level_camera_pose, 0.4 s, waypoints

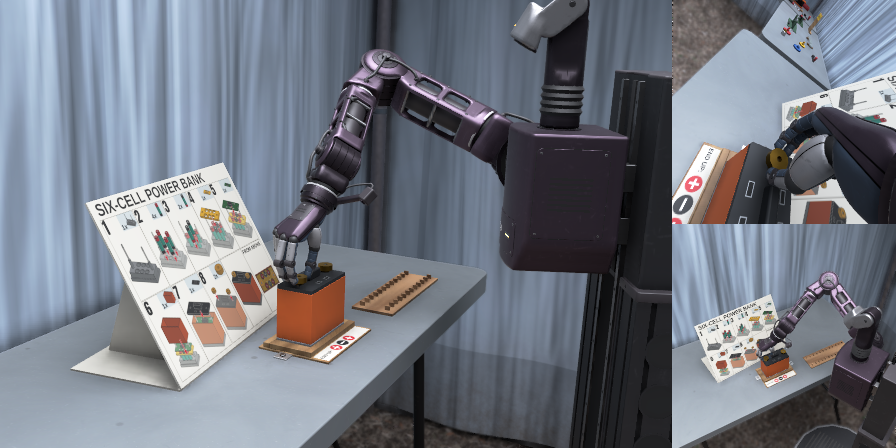R -48 378 1214, 0 100 0, -69 0 -72, 22, tips 13 23 104, 20 58 105, 6 58 105, -8 34 55, -18 33 50. Base. Camera 505, 1 23 97, 100 -3 0
R488595554500600500431500428022t500500500i500500500m500500500r500500500l500500500 B500500500

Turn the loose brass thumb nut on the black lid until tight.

R488595553501600500407501464003t501514496i499492498m499492498r500500496l501500496
